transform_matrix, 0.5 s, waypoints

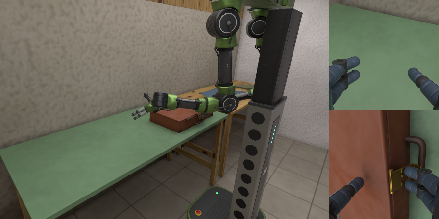R 402 -147 99, 57 0 -82, -82 0 -57, 62, tips 0 -40 145, 12 39 147, -12 39 147. L 447 415 230, 78 20 -59, 24 -97 -2, 74, tips 0 46 146, 12 -45 147, -12 -45 147. Base. Camera -392 1111 665, 63 -69 -35, -73 -68 2
right matrix: 0.002 -0.819 0.573 0.402 -1.000 -0.002 0.001 -0.147 0.001 -0.573 -0.819 0.099; gripper: 0.062; thumb: 0.000 -0.040 0.145; index: 0.012 0.039 0.147; middle: -0.012 0.039 0.147
left matrix: 0.575 0.237 0.783 0.447 0.124 -0.971 0.204 0.415 0.809 -0.020 -0.588 0.230; gripper: 0.074; thumb: 0.000 0.046 0.146; index: 0.012 -0.045 0.147; middle: -0.012 -0.045 0.147
base: 0.000 0.000 0.000

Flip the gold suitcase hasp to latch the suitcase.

right matrix: 0.002 -0.819 0.574 0.406 -1.000 -0.002 0.001 -0.147 0.001 -0.574 -0.819 0.097; middle: -0.012 0.038 0.146
left matrix: 0.576 0.237 0.782 0.447 0.125 -0.971 0.203 0.415 0.808 -0.019 -0.589 0.230; index: 0.012 -0.045 0.146
